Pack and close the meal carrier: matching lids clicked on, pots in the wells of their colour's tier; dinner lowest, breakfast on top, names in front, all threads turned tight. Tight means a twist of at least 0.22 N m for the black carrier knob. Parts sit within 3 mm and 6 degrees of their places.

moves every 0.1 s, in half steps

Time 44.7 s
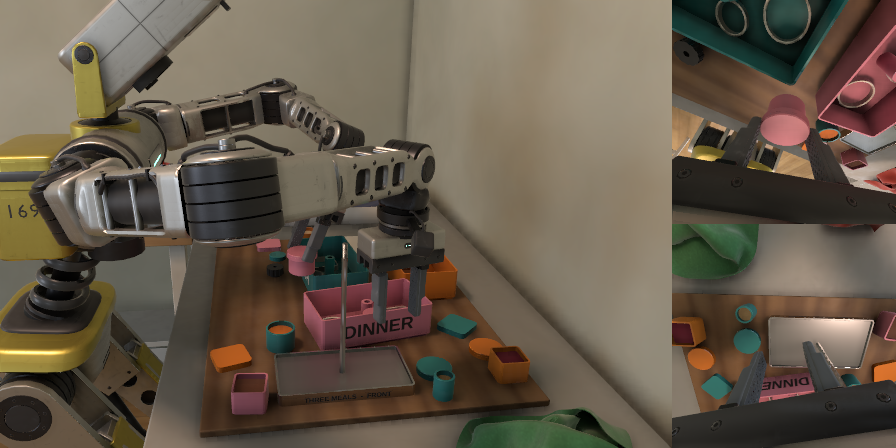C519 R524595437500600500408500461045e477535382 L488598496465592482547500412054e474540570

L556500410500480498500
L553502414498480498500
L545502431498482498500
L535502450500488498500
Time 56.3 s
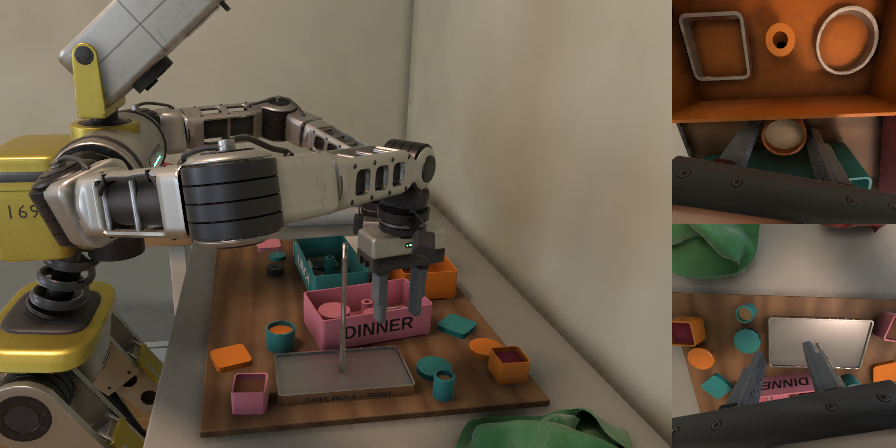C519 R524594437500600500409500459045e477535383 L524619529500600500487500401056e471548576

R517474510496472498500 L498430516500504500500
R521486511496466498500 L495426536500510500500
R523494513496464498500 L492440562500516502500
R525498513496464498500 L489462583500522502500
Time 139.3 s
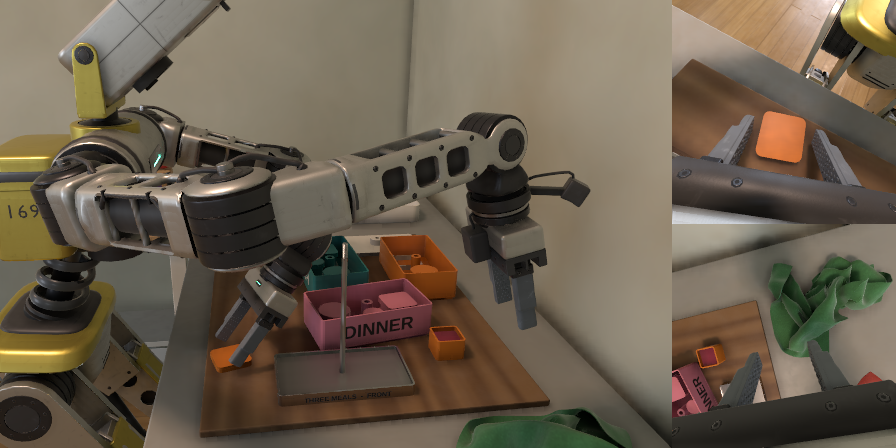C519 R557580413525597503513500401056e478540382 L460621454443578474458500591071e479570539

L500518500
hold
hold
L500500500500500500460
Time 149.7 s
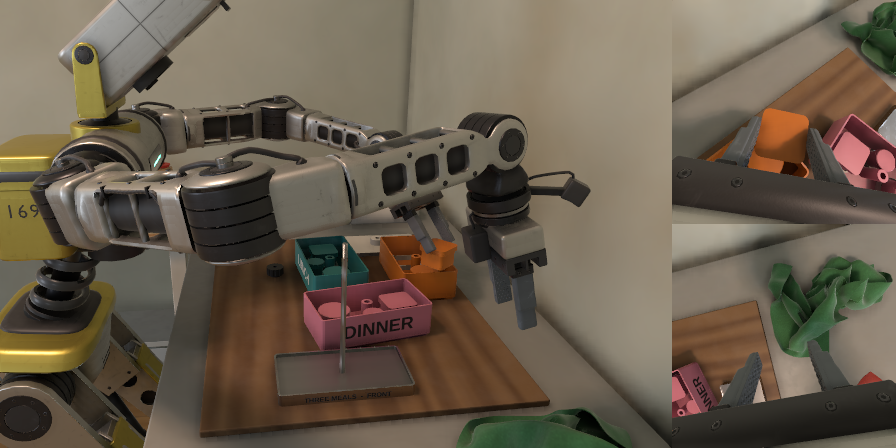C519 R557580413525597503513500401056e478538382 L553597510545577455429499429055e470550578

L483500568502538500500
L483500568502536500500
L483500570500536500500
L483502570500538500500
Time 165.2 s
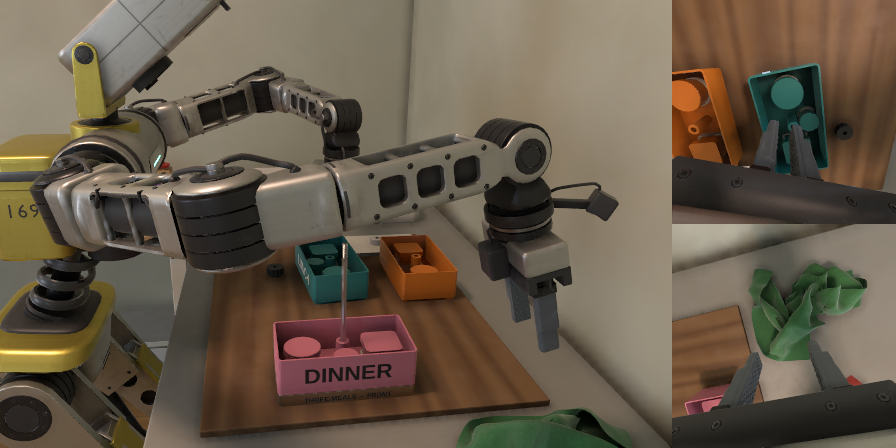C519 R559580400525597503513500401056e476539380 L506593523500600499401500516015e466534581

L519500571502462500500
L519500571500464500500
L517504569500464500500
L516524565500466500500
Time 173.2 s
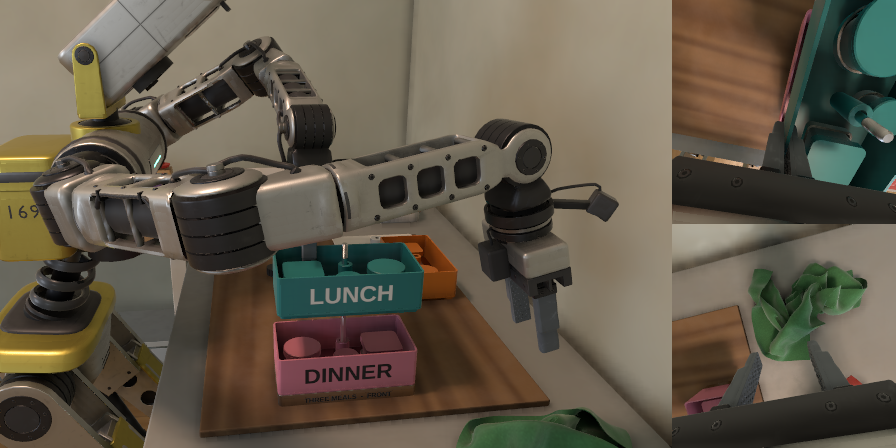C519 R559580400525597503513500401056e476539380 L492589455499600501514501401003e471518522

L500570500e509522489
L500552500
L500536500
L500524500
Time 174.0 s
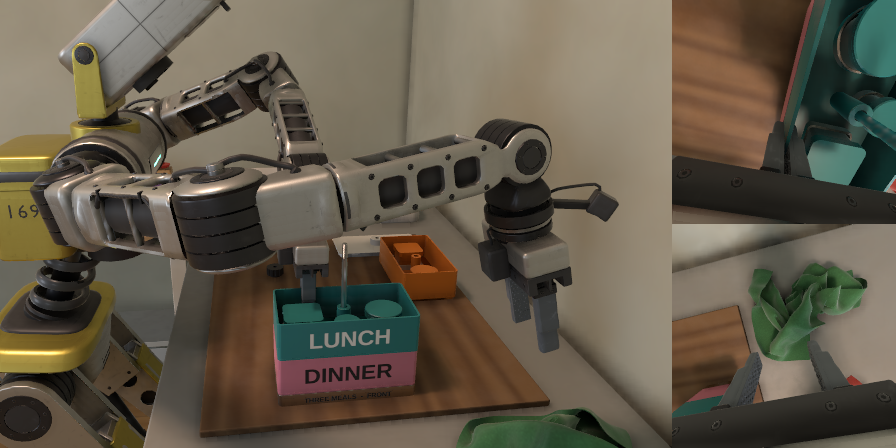C519 R559580400525597503513500401056e476539380 L492604455500600500514500401003e473523520

hold
L500500500500500500512
hold
hold
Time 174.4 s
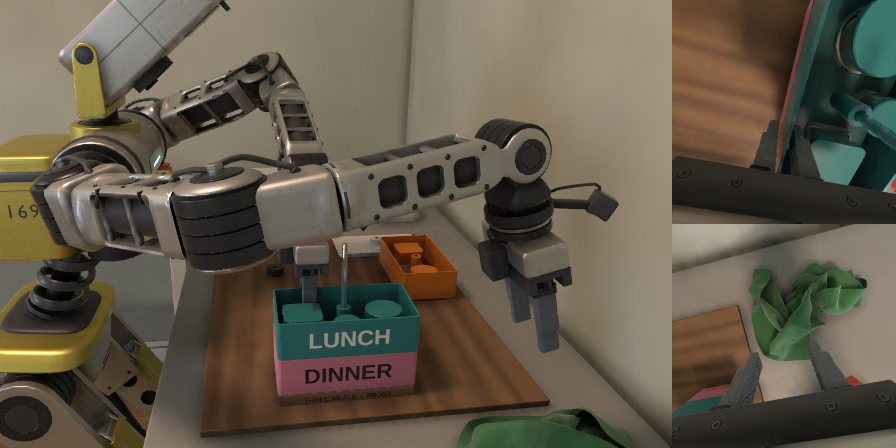C519 R559580400525597503513500401056e476539380 L492604455500600500513500401015e473523520

hold
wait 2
L500472500
L502444500
L509416505500504500500
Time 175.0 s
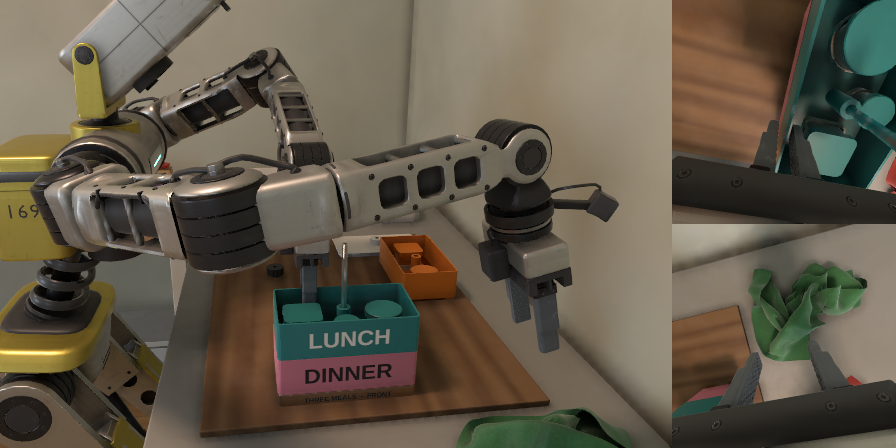C519 R559580400525597503513500401056e476539380 L492600455500600500513500401015e472521521

L515408510500510500500
L534418520500520500500
L549442528500530500500
L556470537500534502500
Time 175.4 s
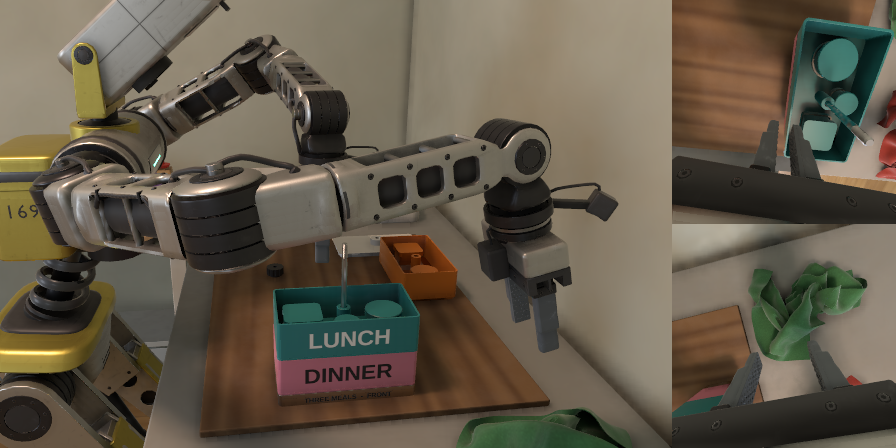C519 R559580400525597503513500401056e476539380 L499581459500600500499500400015e471516525

L553490541502536500500
L549500546502536500500
L544502548500538500500
L540500551500538500500
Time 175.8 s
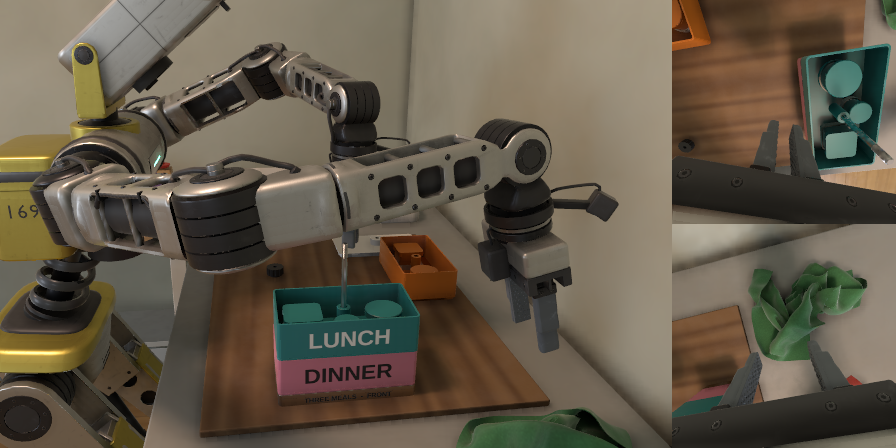C519 R559580400525597503513500401056e476539380 L509580469499600500473500404015e474520531

L536500553500536498500
L533500555500536498500
L531500556500538500500
L529500558500538500500
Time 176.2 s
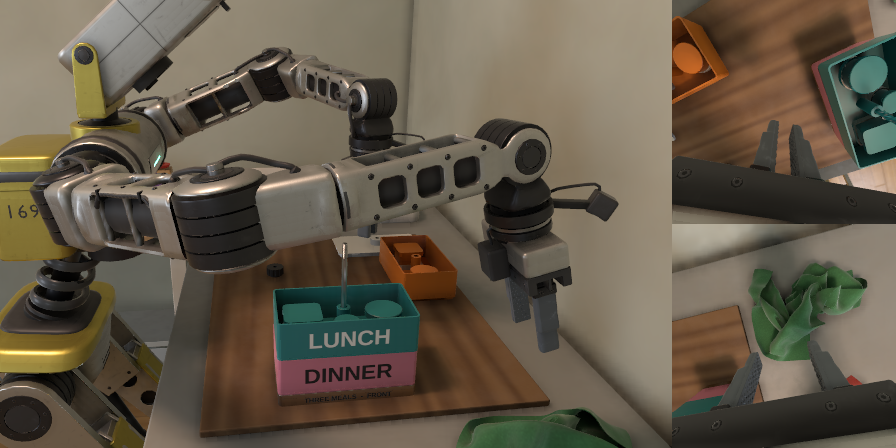C519 R559580400525597503513500401056e476539380 L517580481500600500447500415015e475522539

L527500560500536500500
L525500560500536500500
L525500560500536500500
L527500560500538500500
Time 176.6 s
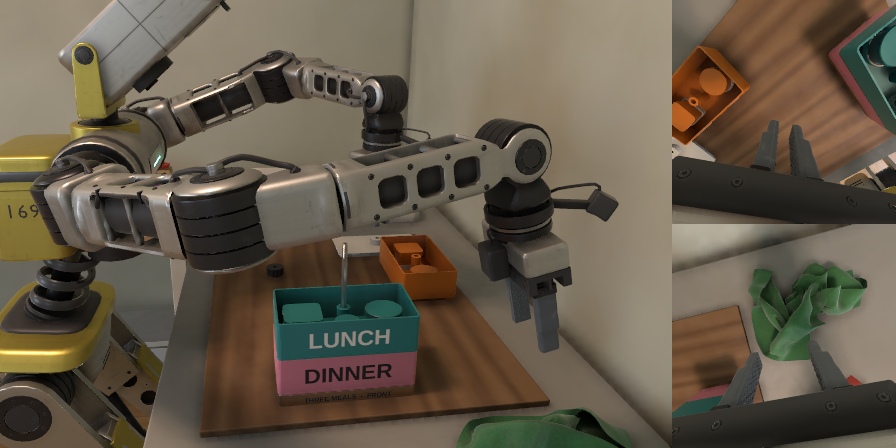C519 R559580400525597503513500401056e476539380 L522580493500600500427500432015e475524548

L527500560500538500500
L525500560500536500500
L525500560500536498500
L525504560500538500500
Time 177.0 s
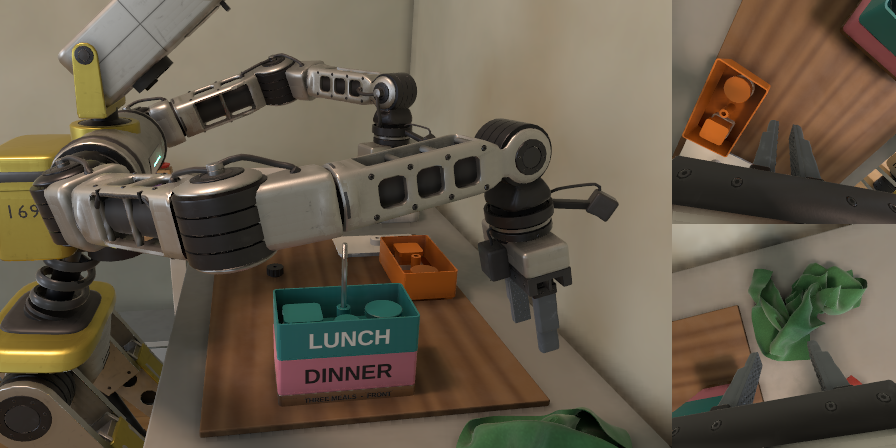C519 R559580400525597503513500401056e476539380 L527580506500600500411500455015e475526556

L525512560500538500500
L525536558500536500500
L523562553502532500500e501530524
L517584538502522500500e504536519
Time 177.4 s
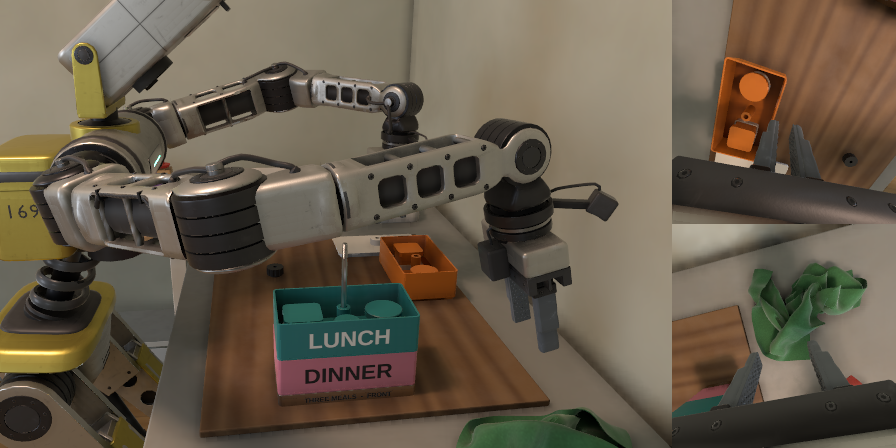C519 R559580400525597503513500401056e476539380 L532587519500600500402500480015e475531562

L509592523500514498500e506540515
L503582510
L502562502500502500500
L500532500
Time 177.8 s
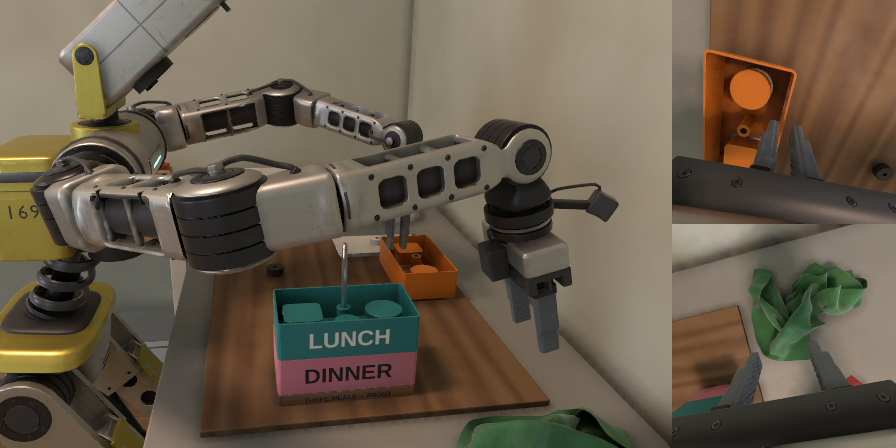C519 R559580400525597503513500401056e476539380 L534604522500600500401500486015e476539564

L500512500
hold
hold
L500522500
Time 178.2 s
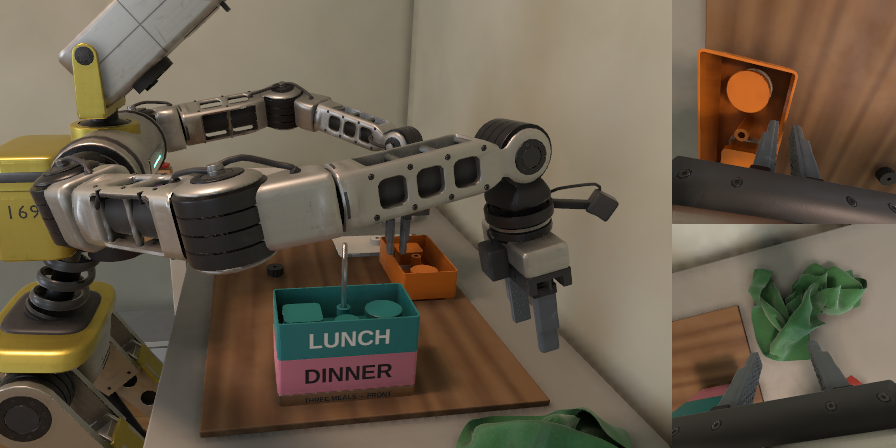C519 R559580400525597503513500401056e476539380 L534606522500600500401500486015e476540564

L500546500
L498556500
L498550500
L500542500
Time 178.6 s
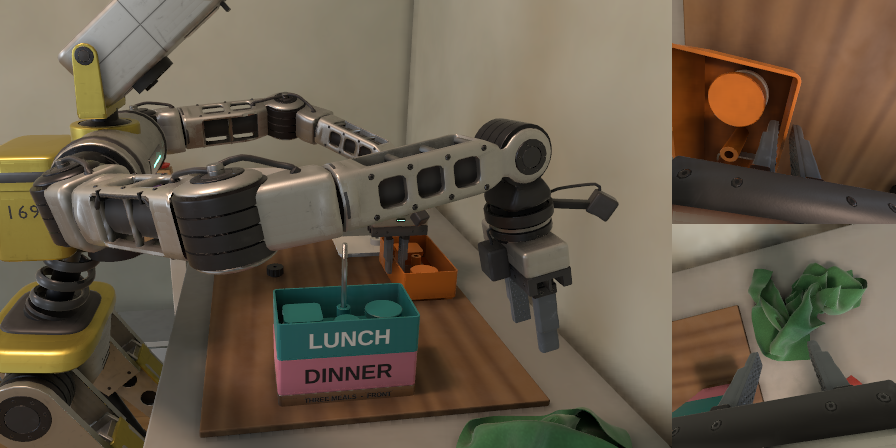C519 R559580400525597503513500401056e476539380 L534617522500600500401500486015e477545563

L502534500
L500520500
hold
hold
L500500500500500500485
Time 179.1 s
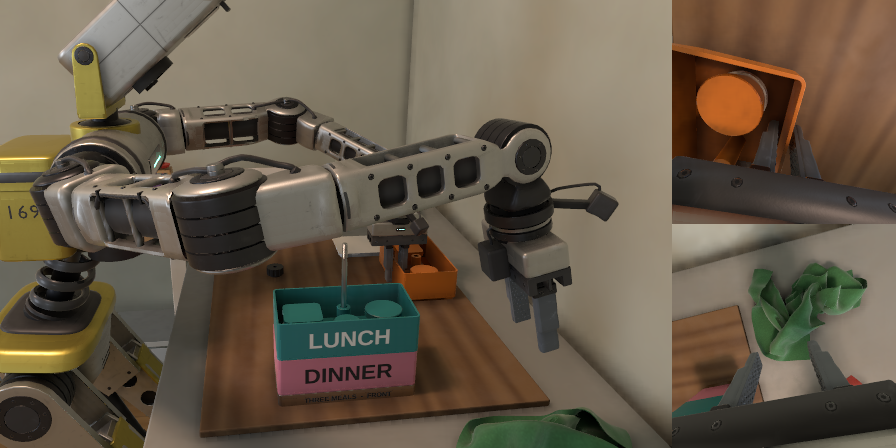C519 R559580400525597503513500401056e476539380 L534621522500600500401500486015e477548563

hold
hold
hold
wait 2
L496472498
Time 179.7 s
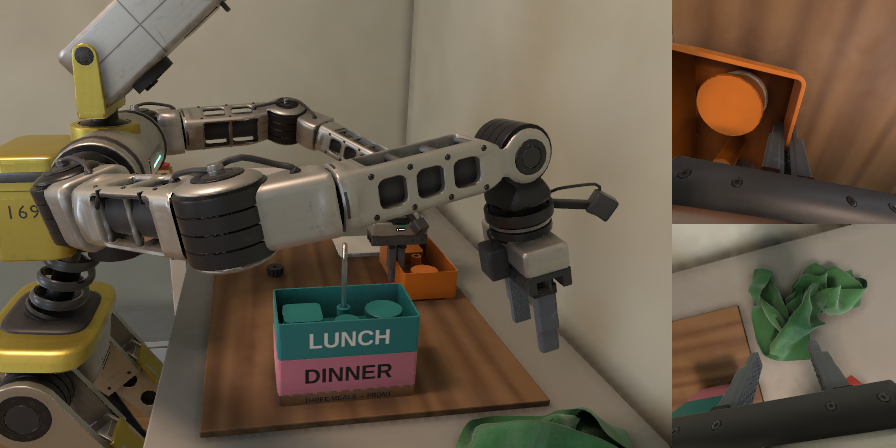C519 R559580400525597503513500401056e476539380 L534621522500600500401500486003e477548563

L491442495500504500500
L479414487500514498500
L463406477500524498500
L449412469500530498500
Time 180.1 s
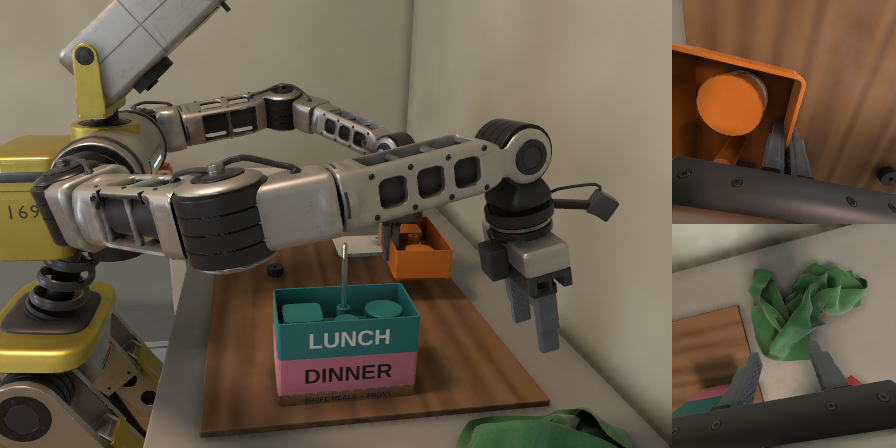C519 R559580400525597503513500401056e476539380 L530608520500600499400500493003e475540566

L442426466502534500500
L438438466502538500500e485454508
L438446462500538498500
L436450464500538498500
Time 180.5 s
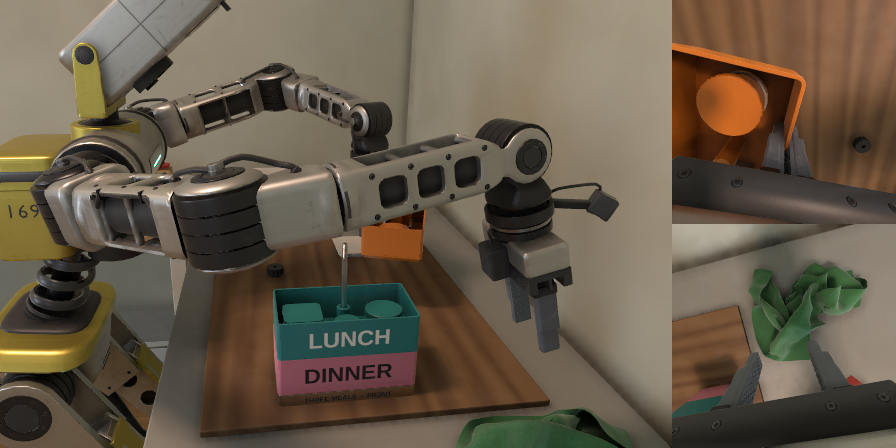C519 R559580400525597503513500401056e476539380 L518593512500600500402500519003e472530568

L436450464500538500500
L438448464500536500500
L438450462500536498500
L438450462500538498500
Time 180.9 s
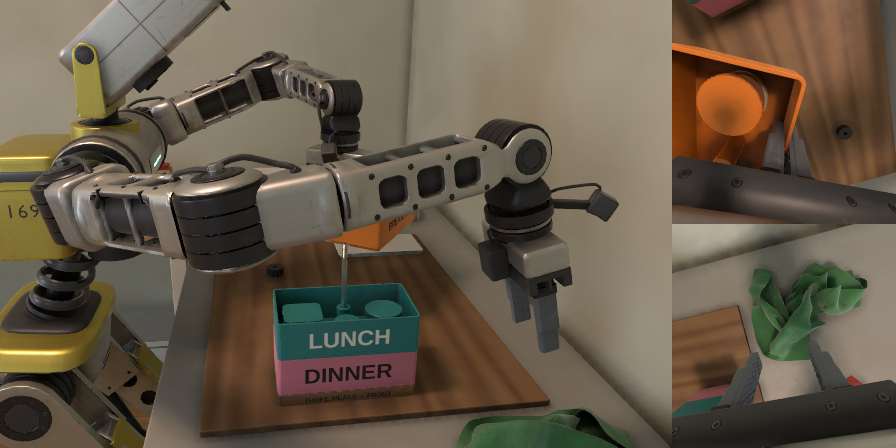C519 R559580400525597503513500401056e476539380 L503582503500600500412500548003e470525568

L440452462500538498500
L447454459500536500500
L453456454500536500500
L462460447500538498500
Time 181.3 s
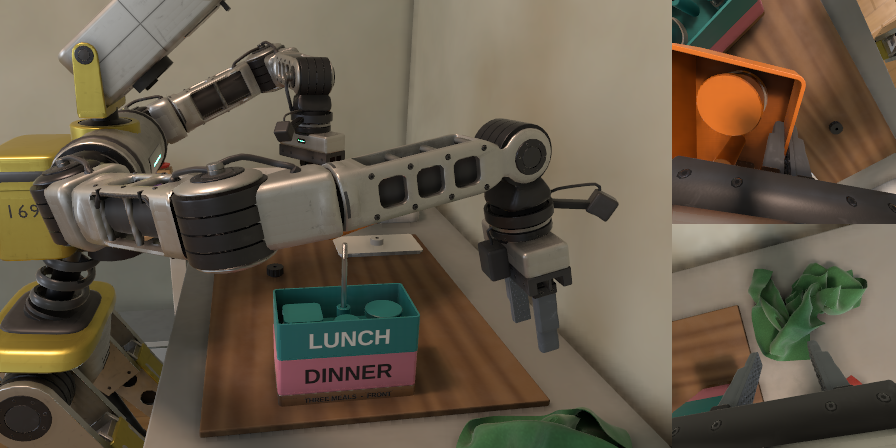C519 R559580400525597503513500401056e476539380 L491572495499600500429499571003e470520563

L471464442500538498500
L484468435500536498500e507482442
L493470431498536500500e506486436
L504474424498536500500e507494428
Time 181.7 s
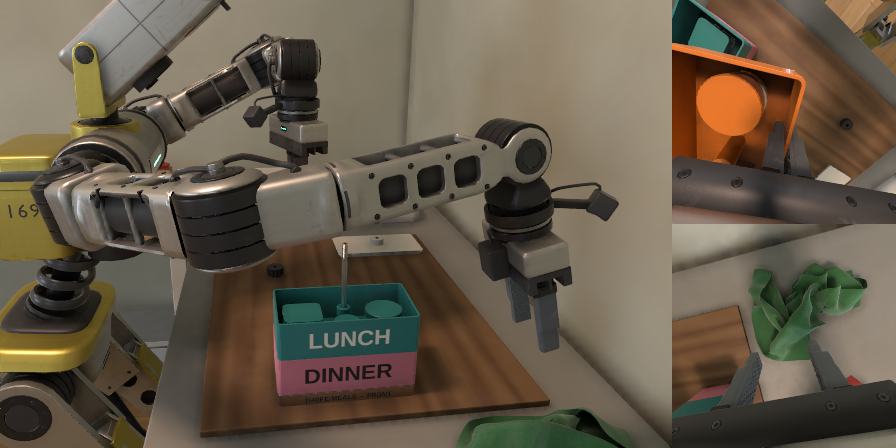C519 R559580400525597503513500401056e476539380 L487566481499600501452499587003e472517551

L514480419498536498500e508500420
L525484412498536498500e505504410
L531488413498536498500e500510405
L532492425498528498500e494512417
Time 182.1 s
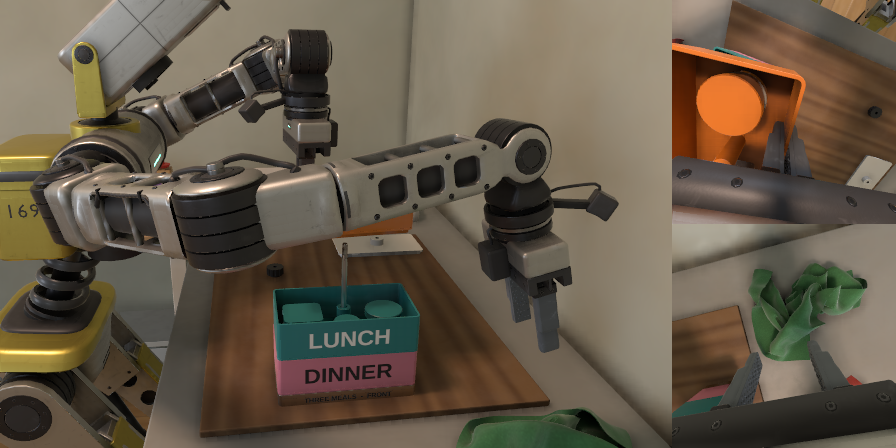C519 R559580400525597503513500401056e476539380 L491562463499600501477499597003e473518531

L527496443498520498500e492510434
L518498470498510498500
L507498491
hold
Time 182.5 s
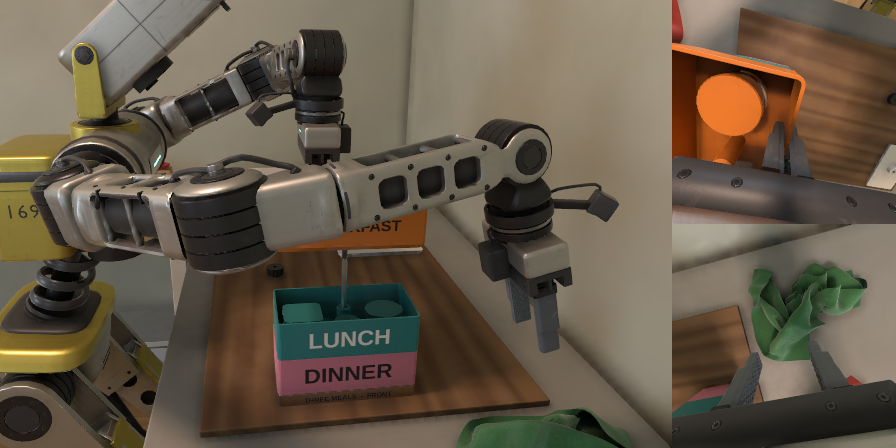C519 R559580400525597503513500401056e476539380 L495562455499600501487499599003e472520522

hold
L500502500496500498500
L500506500
L500512502498500498500
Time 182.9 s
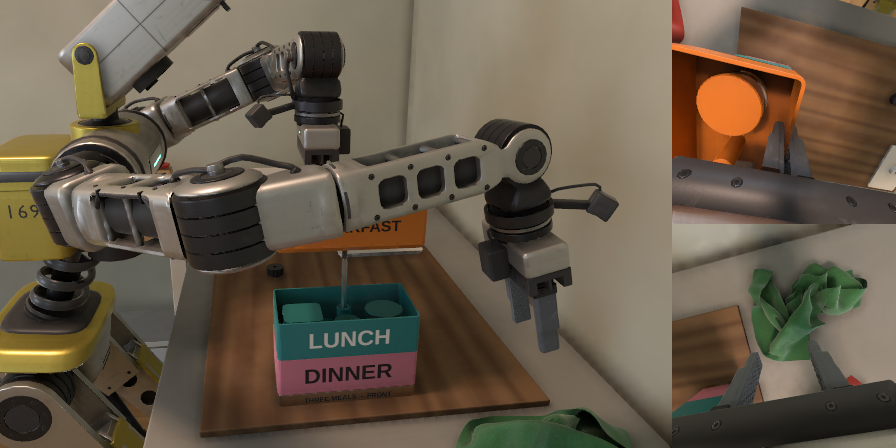C519 R559580400525597503513500401056e476539380 L495563455500600500487500599003e472520523

L500518500
L500520500
L500518500
L502516500
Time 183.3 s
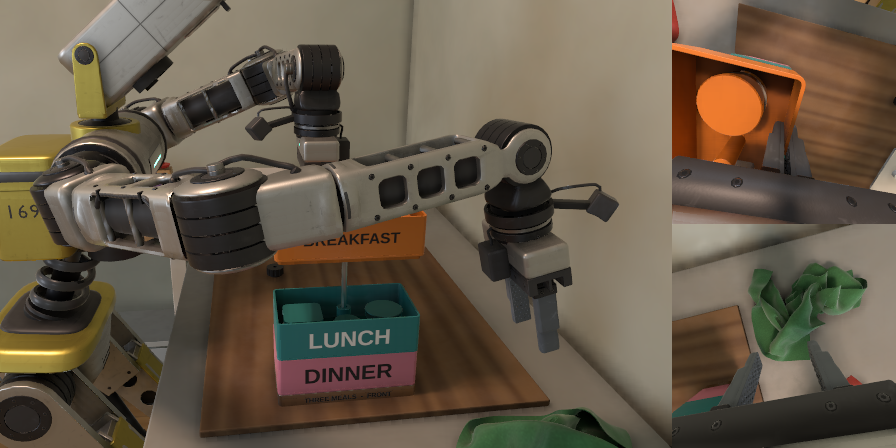C519 R559580400525597503513500401056e476539380 L495567455500600500487500599003e473522524

L502516500
L500508500
hold
hold
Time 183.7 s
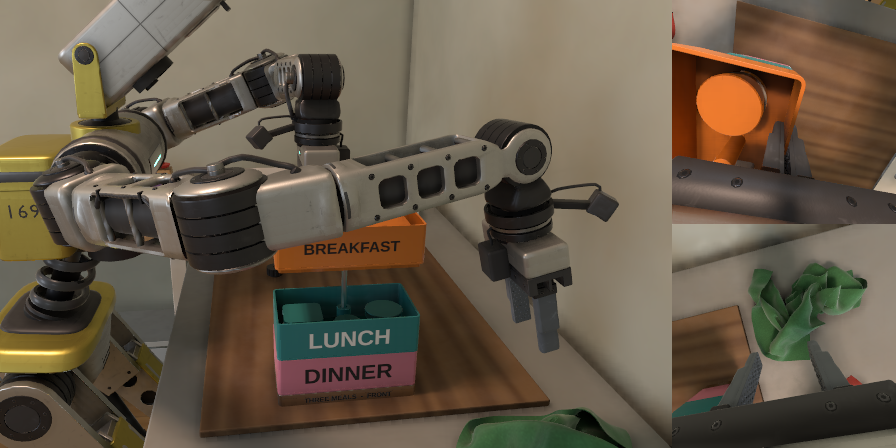C519 R559580400525597503513500401056e476539380 L495570456500600500487500599003e474523524

hold
hold
L500518500
L500538500
L500556500
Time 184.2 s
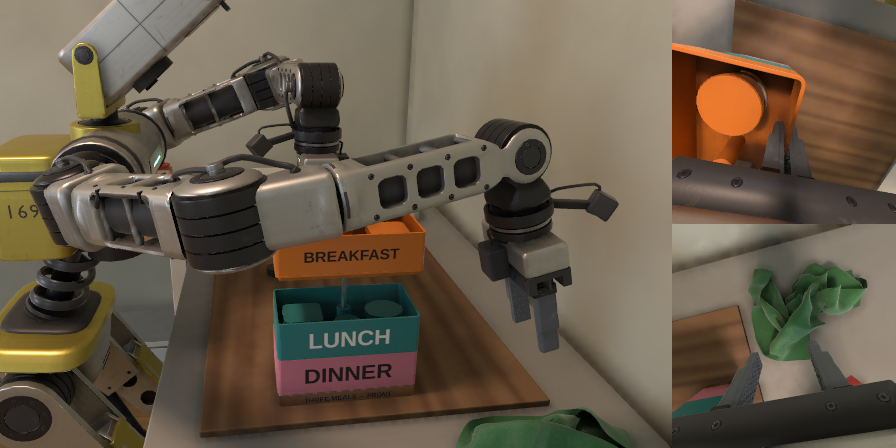C519 R559580400525597503513500401056e476539380 L495574456500600500486500599003e475525525

L500562498
L500556498
L500544498
L500532500
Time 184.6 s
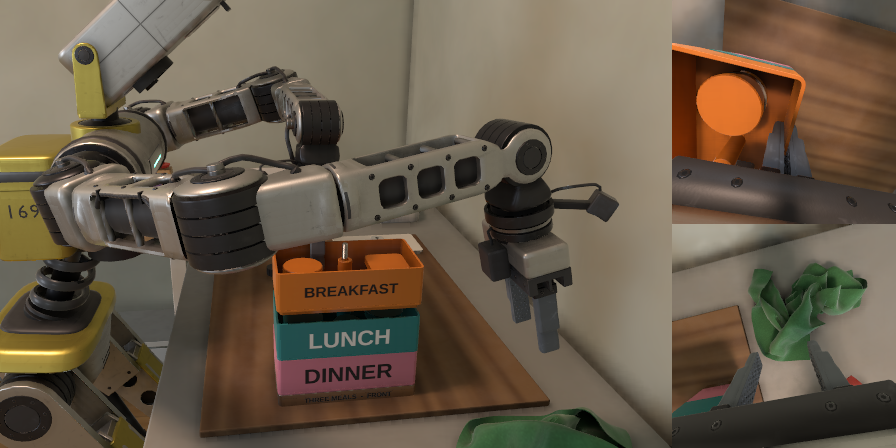C519 R559580400525597503513500401056e476539380 L495586455500600500486500599003e477531525

L500522500
L500510500
L500502500
hold
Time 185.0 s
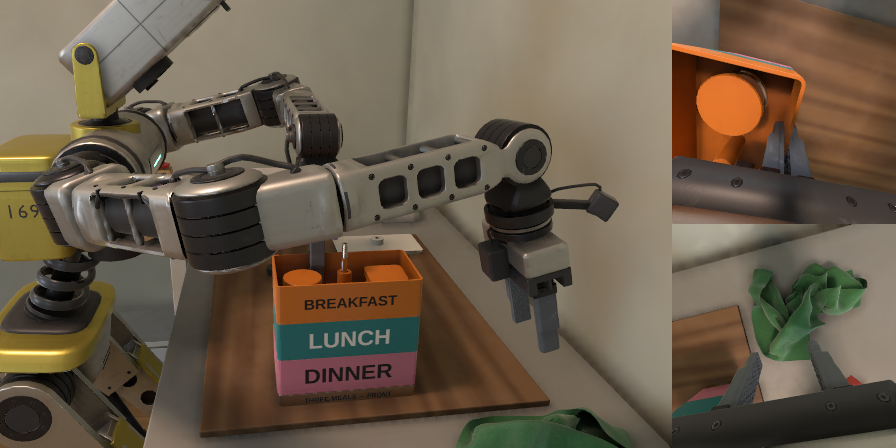C519 R559580400525597503513500401056e476539380 L495590455500600500487500599003e477532525

hold
L500500500500500500512
hold
hold
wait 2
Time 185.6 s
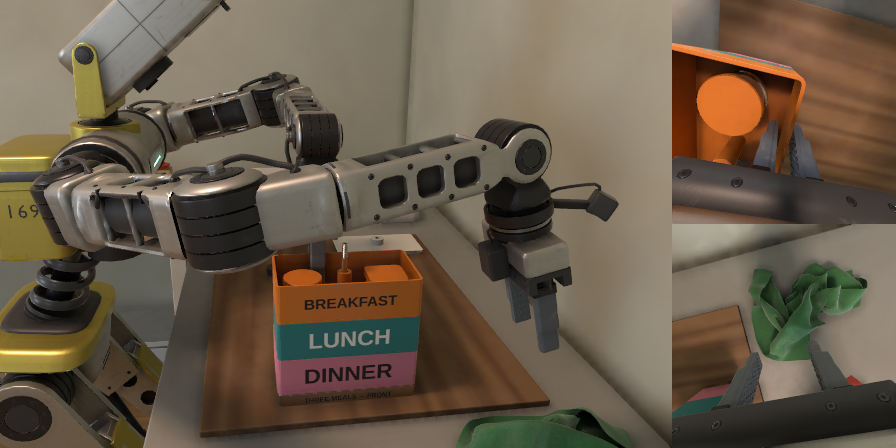C519 R559580400525597503513500401056e476539380 L495590455500600500487500599015e477532525

hold
L500472500
L500440500
L500414502
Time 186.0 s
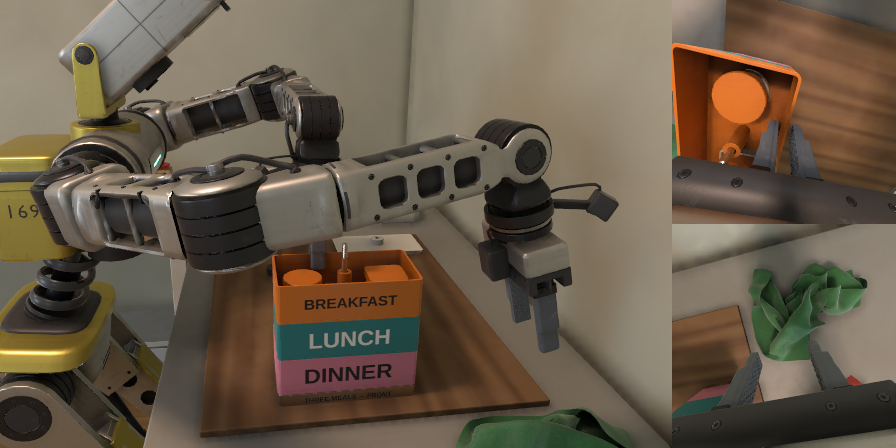C519 R559580400525597503513500401056e476539380 L495581455500600500486500599015e476530525

L501406508500496500500
L510418535499486504500
L518444567499476508500
L525472590497468510500e502484581
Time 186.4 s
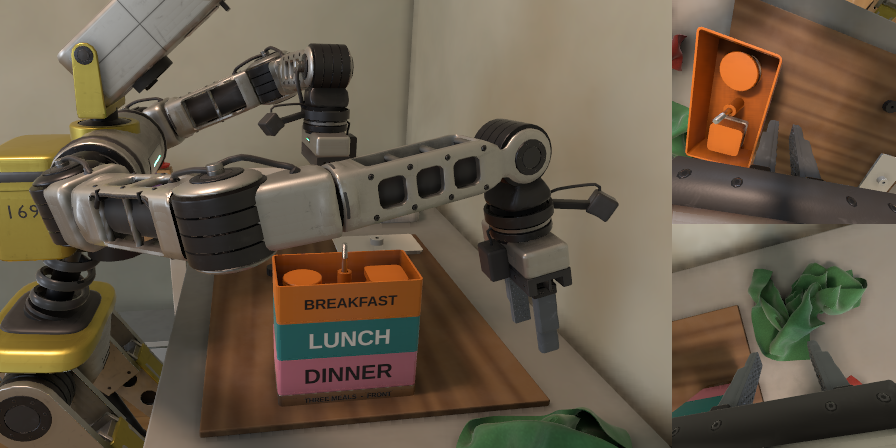C519 R559580400525597503513500401056e476539380 L498566465497600499474500597015e475522531

L524492596497464510500
L524500596497464512500
L524502594497464512531
L526500596495464509500
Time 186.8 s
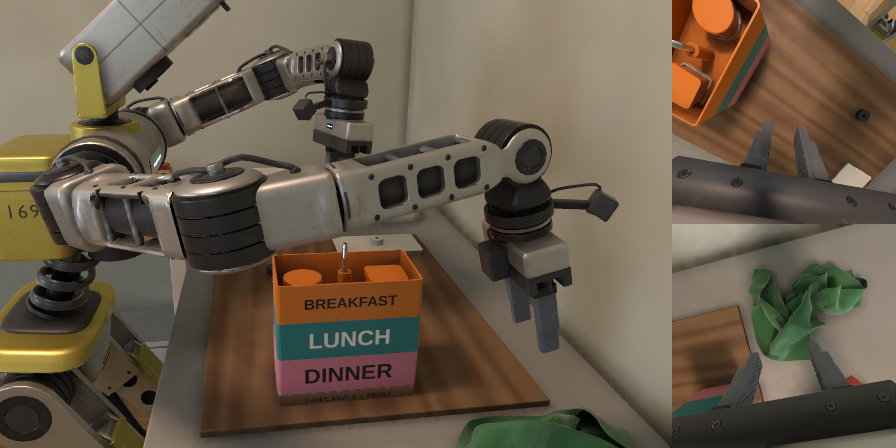C519 R559580400525597503513500401056e476539380 L502566483491599494452501588026e475523550

L526500596495464509500
L526500594495464509500
L526500594495464509500
L526498594493466507500
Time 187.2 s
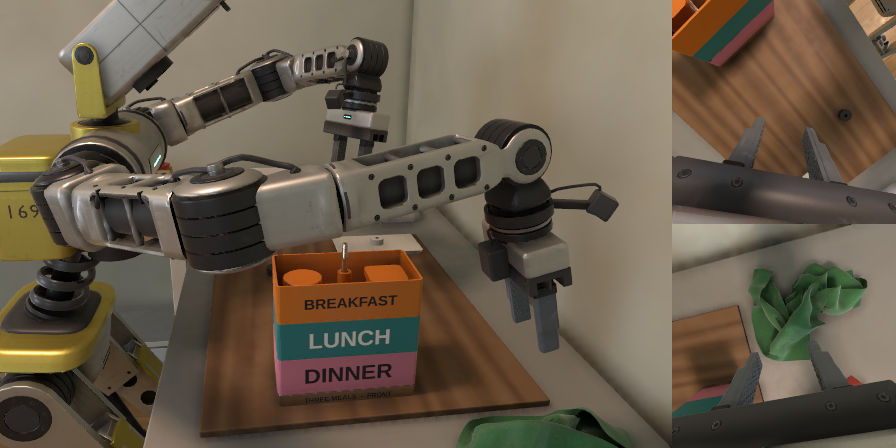C519 R559580400525597503513500401056e476539380 L508566506486598486428500569046e471526567

L526500594491466507500e472510565
L527500592491464507500
L529500592493464505500
L528500594493464505500
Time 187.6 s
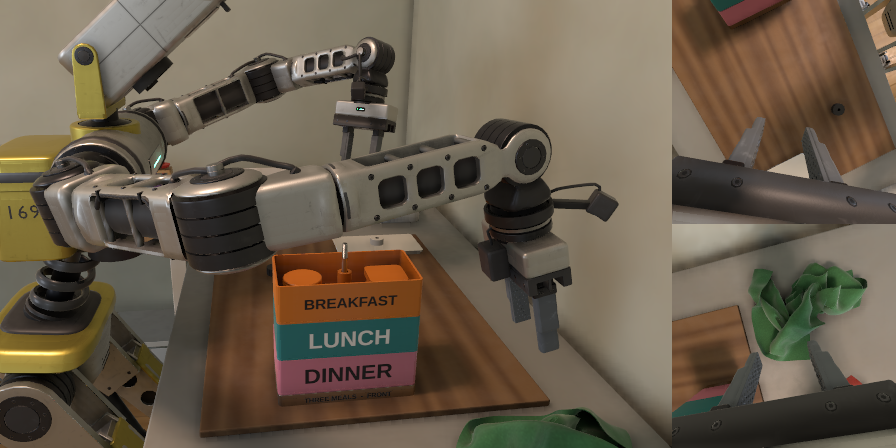C519 R559580400525597503513500401056e476539380 L514566526487596476412501548046e465529580

L528500594491464505500
L528498594489464505500
L530498595490464503500
L531500593490464503500
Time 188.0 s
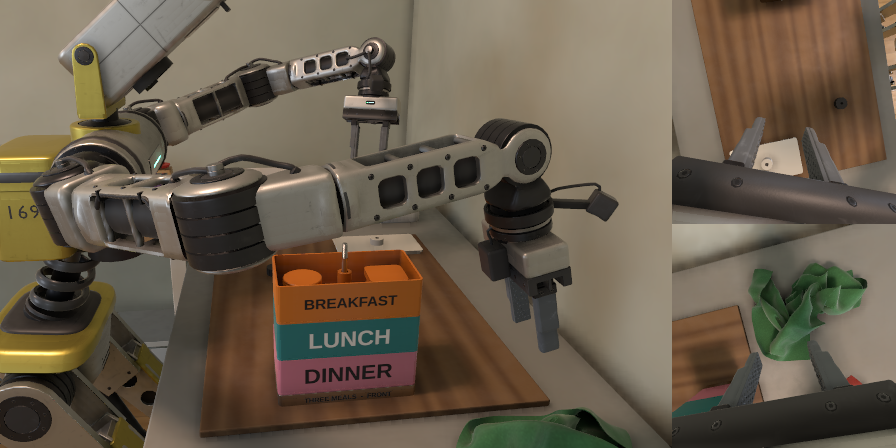C519 R559580400525597503513500401056e476539380 L520565547492593465403501523046e459532588

L531500593492464503500
L530500595490466501500e488502517
L531502593490466501500
L529516588490466499500
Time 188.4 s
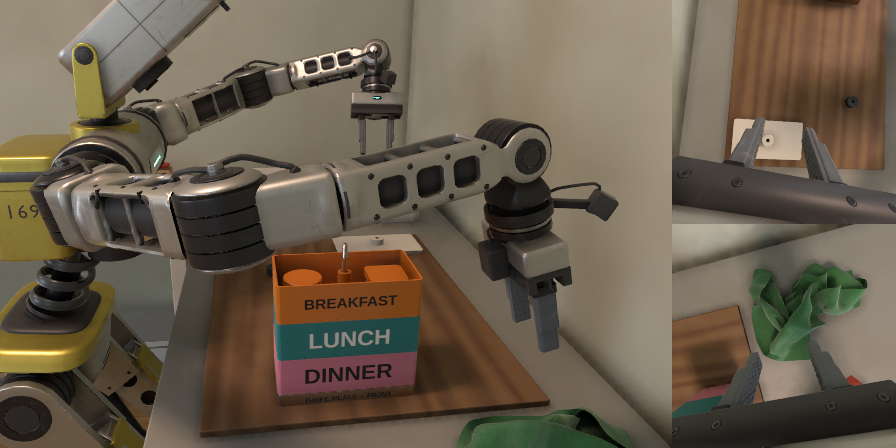C519 R559580400525597503513500401056e476539380 L526566567501590457400500497046e456534592

L526540578492470499500
L518572551496482499500
L508598519500492500500
L502608502
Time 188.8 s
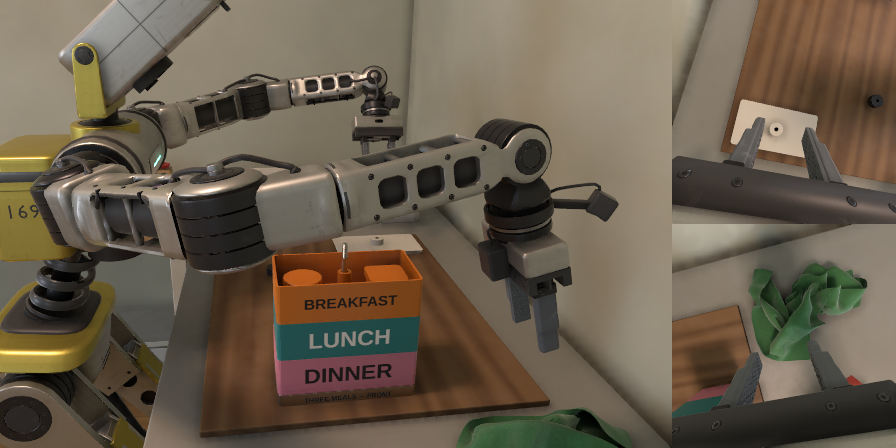C519 R559580400525597503513500401056e476539380 L529580576506589455401500486046e455541595

L500608500
L500608500
L500604500
L500586500
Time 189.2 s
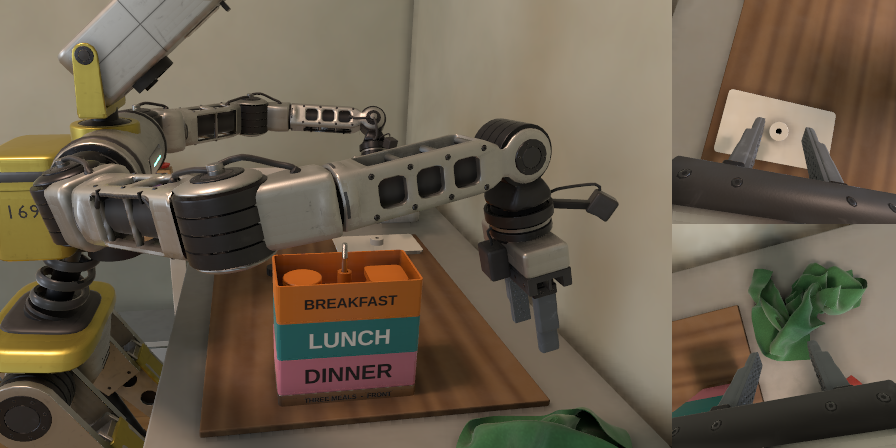C519 R559580400525597503513500401056e476539380 L529603576507589455401500485046e454551597

L500564500
L500534498
hold
hold
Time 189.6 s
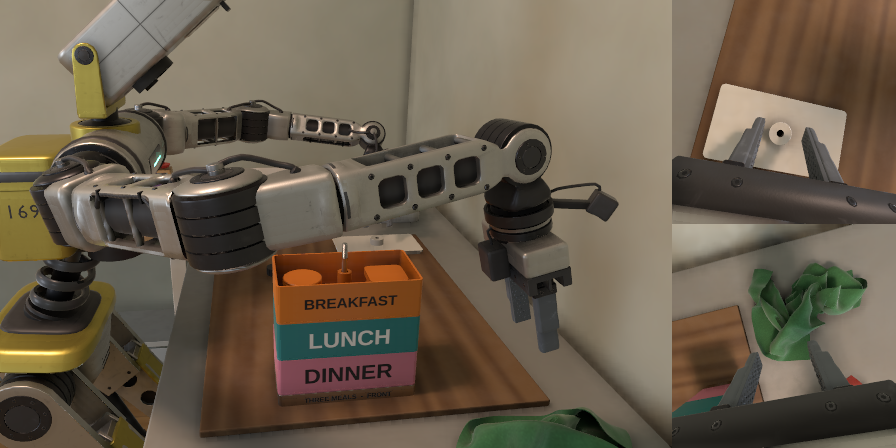C519 R559580400525597503513500401056e476539380 L529611575507589455401500485046e454555597

hold
L500512502
L502526502e502506496
L502532502e505504495
L500528500e504508497
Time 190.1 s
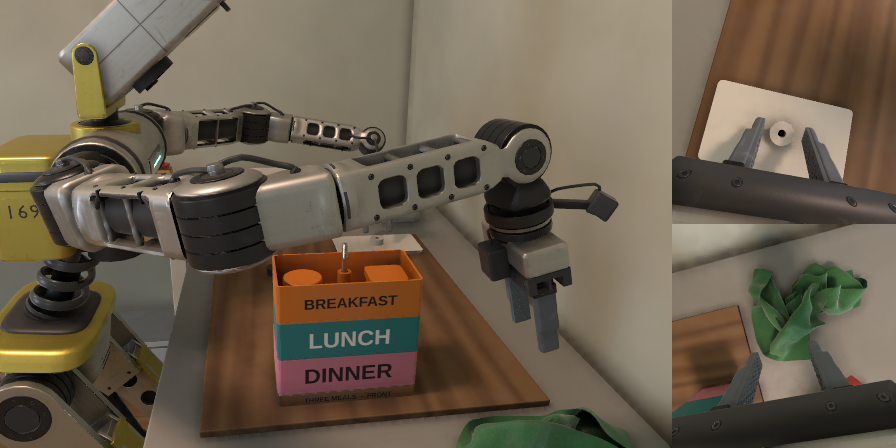C519 R559580400525597503513500401056e476539380 L530616576507589455401500485046e455556596

L500530500
L500530500
L500518500
hold
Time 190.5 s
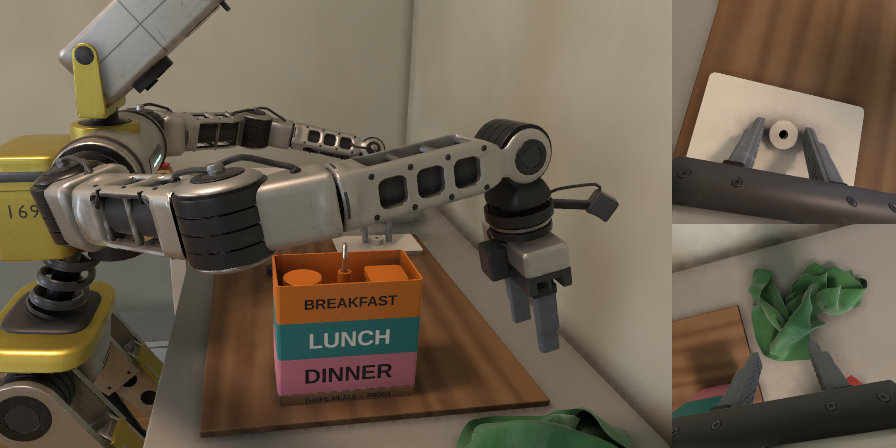C519 R559580400525597503513500401056e476539380 L529621576507589455401500485046e455558595

hold
L500500500500500500460
L500500500500500500460
L500500500500500500469
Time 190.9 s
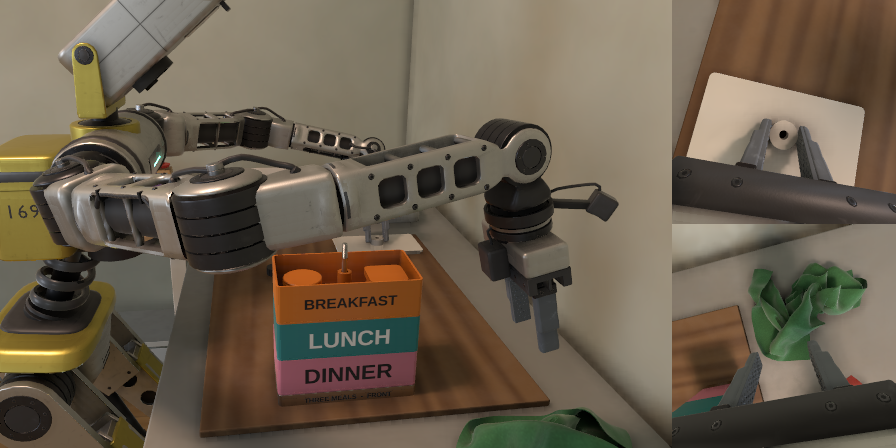C519 R559580400525597503513500401056e476539380 L530621576507589455401500485031e455558595

hold
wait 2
L499472494
L496444487
L492420469
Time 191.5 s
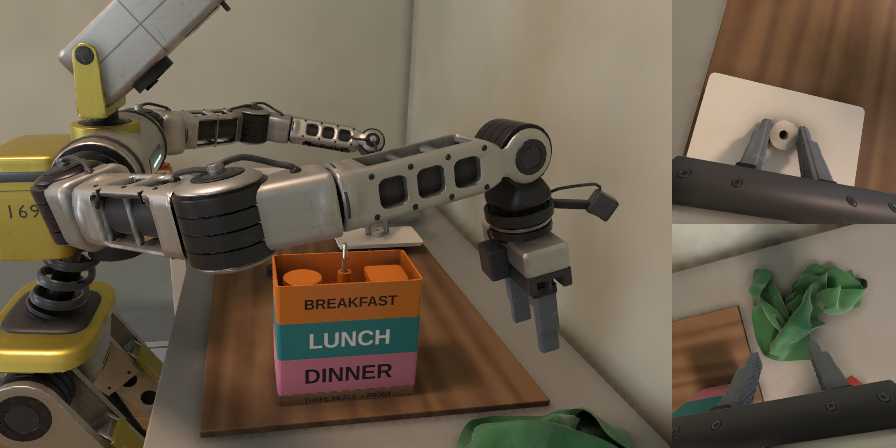C519 R559580400525597503513500401056e476539380 L529616574507589455401500485031e454556596

L484416448
L479422427
L475436414
L472446406
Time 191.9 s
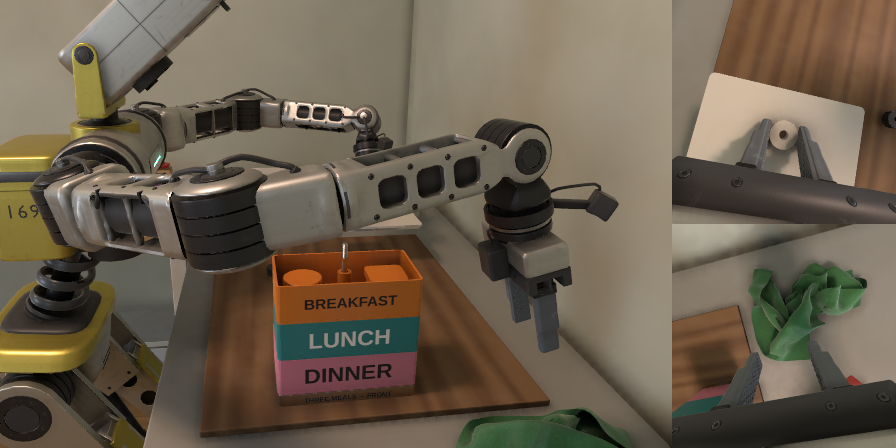C519 R559580400525597503513500401056e476539380 L525600560507589456401500485031e451549599

L472452404e500474498
L472454402e505470493
L472456402
L470458401
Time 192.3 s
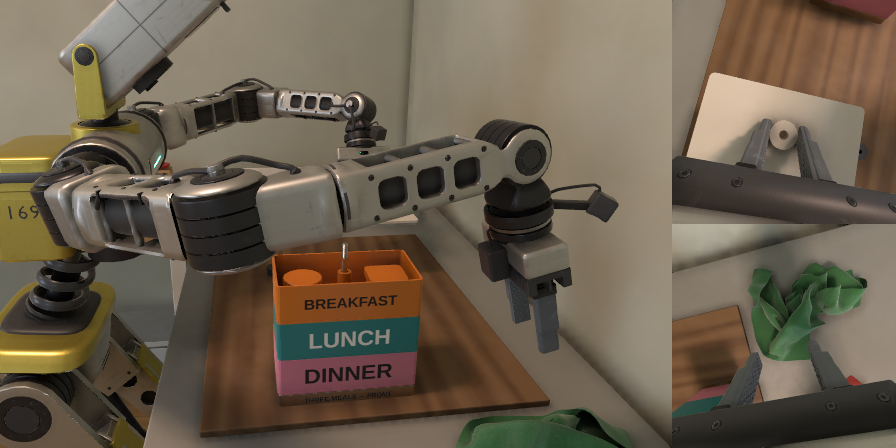C519 R559580400525597503513500401056e476540380 L518589537507589456401500485031e452543598

L470456401
L472454404
L472456404
L472456402
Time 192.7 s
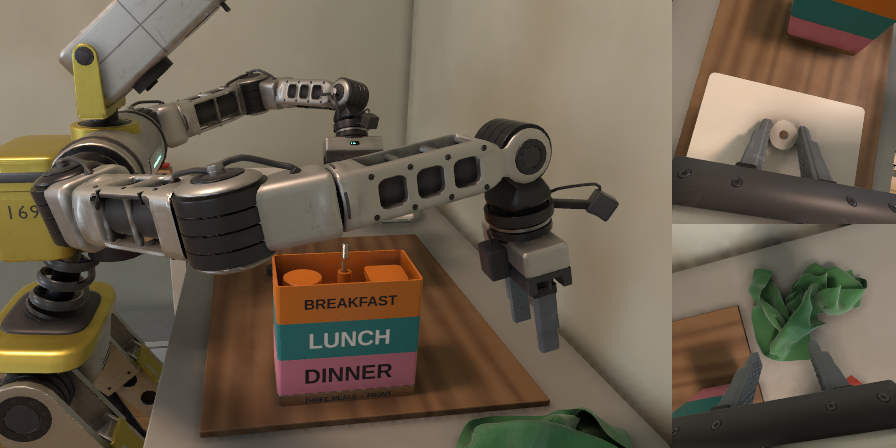C519 R559580400525597503513500401056e476539380 L512580516507589455401500485031e457538592

L472456402e532462454
L474458400e533460448
L477462398e534462440
L479466397e533466434
